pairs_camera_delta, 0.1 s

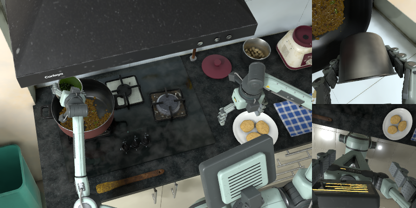R 278 47 1340, -2 52 86, 96 -24 17, 116. L -360 -62 1630, -34 -35 87, -88 -21 -42, 89. Camera 1573, 2 -52 -86

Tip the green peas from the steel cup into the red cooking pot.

R: position x=+0 y=+0 z=+0 | L: position x=-9 y=-4 z=+1 rotation rx=-0.8 ry=-5.9 rz=+11.7 grip=-10
